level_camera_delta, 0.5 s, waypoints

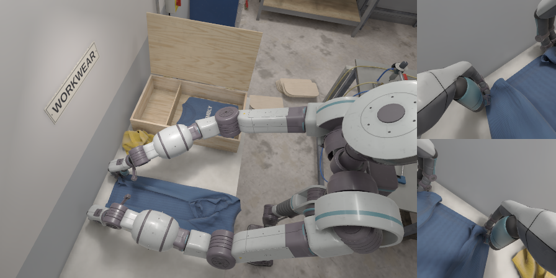R -379 1275 577, -5 100 0, -99 -5 14, 0, tips 22 53 151, 30 70 154, 6 67 153. L -421 1275 352, -5 100 1, 97 5 -24, 0, tips 21 -51 151, 30 -70 154, 5 -67 152. Base. Camera 2146, 5 84 54, 100 -6 0

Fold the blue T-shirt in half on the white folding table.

R499506501500500501500t504527487i498478490m501492496 L499506499500500500500t504472488i499522491m501508496 B500500500
